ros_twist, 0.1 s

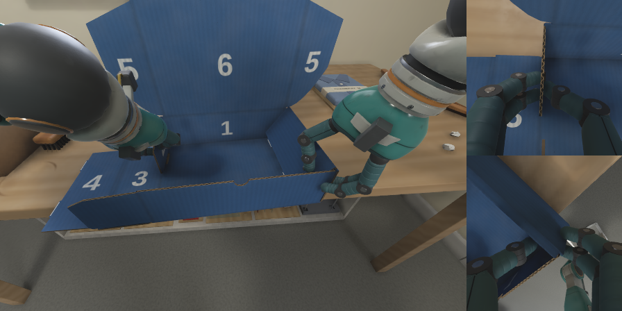R 395 -140 817, 19 22 -96, -60 -74 -29, 24, tips 0 -17 141, 12 27 145, -12 22 144. L 476 148 809, 64 7 -77, 11 -99 0, 0, tips 0 4 142, 12 -10 145, -12 -10 145. Base. Head 0 42. Camera 191 0 1039, 74 0 -67, 0 -100 0

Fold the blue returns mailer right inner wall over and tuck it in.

right_twist: {linear: {x: -0.004, y: -0.009, z: -0.045}, angular: {x: -0.27, y: 0.21, z: 0.04}}
right_gripper: {position: 0.000}
right_thumb: {thumb_x: 0.000, thumb_y: 0.017, thumb_z: -0.002}
right_index: {index_x: 0.000, index_y: -0.025, index_z: -0.008}
right_middle: {middle_x: 0.000, middle_y: -0.019, middle_z: -0.006}
left_twist: {linear: {x: 0.000, y: 0.000, z: 0.000}, angular: {x: 0.00, y: 0.00, z: 0.00}}
left_gripper: {position: 0.000}
left_thumb: {thumb_x: 0.000, thumb_y: 0.000, thumb_z: 0.000}
left_index: {index_x: 0.000, index_y: 0.000, index_z: 0.000}
left_middle: {middle_x: 0.000, middle_y: 0.000, middle_z: 0.000}
cmd_vel: {linear: {x: 0.000, y: 0.000}, angular: {z: 0.00}}
head: {pan: 0.00, tilt: 0.00}
